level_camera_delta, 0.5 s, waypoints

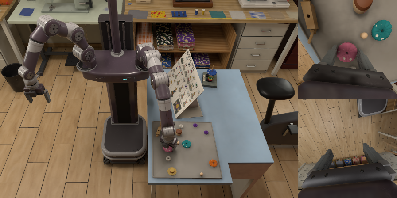R -626 1126 976, 0 100 0, 100 0 1, 94. L 141 1345 804, 10 98 17, 88 0 -48, 63. Base. Camera 1374, 1 75 66, 100 -1 0

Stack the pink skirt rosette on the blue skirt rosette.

R500500500 L530420550498499499490 B500500500
